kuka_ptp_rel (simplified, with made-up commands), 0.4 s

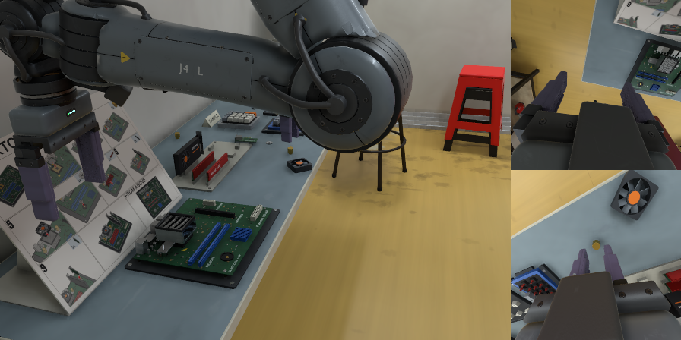R joints -51 46 10 92 -41 -27 -108, 93 -520 56, 0 0 -100, 31 95 0, 28. L joints -38 6 -5 142 7 -103 0, 212 241 265, 0 0 -100, 0 -100 0, 94. Torso joints 714. Base. Camera -187 721 550, 27 -86 -42, -96 -27 -5

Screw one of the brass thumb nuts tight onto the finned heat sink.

R: PTP_REL {A1 5.25, A2 -1.31, A3 -4.82, A4 -6.31, A5 2.70, A6 1.07, A7 -3.52}
L: PTP_REL {A1 -0.02, A2 0.00, A3 -0.02, A4 -0.03, A5 -0.01, A6 0.05, A7 0.03}
